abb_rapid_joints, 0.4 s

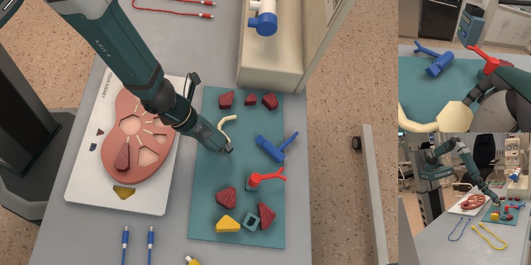R joints -7 61 92 -16 35, 703 113 880, 14 37 -92, 94 -34 0, 31, tips 16 16 124, 15 78 125, 6 44 66. Torso joints 752. Camera 779 -253 1664, -15 42 -90, 90 44 5
MoveAbsJ [-7.2,61.1,92.3,-16.4,35.1], vmax, fine, tool0;
g_MoveTo 30.6;
Set_thumb [15.6,15.6,124.1];
Set_index [14.9,78.1,125.2];
Set_middle [6.5,44.2,66.0];
Set_torso [751.6];

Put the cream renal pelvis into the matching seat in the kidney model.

MoveAbsJ [-8.0,61.2,87.2,-6.5,14.2], vmax, fine, tool0;
g_MoveTo 15.4;
Set_thumb [15.9,23.9,123.3];
Set_index [15.9,70.4,124.4];
Set_middle [6.5,44.2,63.6];
